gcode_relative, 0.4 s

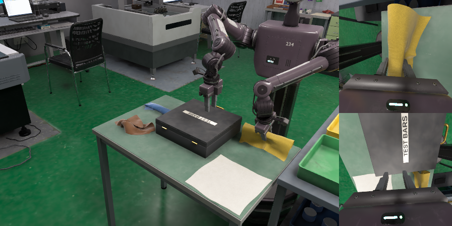R 575 -158 209, -9 2 -100, -99 14 9, 40. L 423 72 65, -46 7 -89, 88 -13 -46, 39. Base. Camera 1616 320 797, -73 -49 -48, -56 83 1

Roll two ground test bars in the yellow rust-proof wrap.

T2 G91 G1 X-1.1 Y0.9 Z-0.4 A0.0 B0.0 C0.0 S31.4
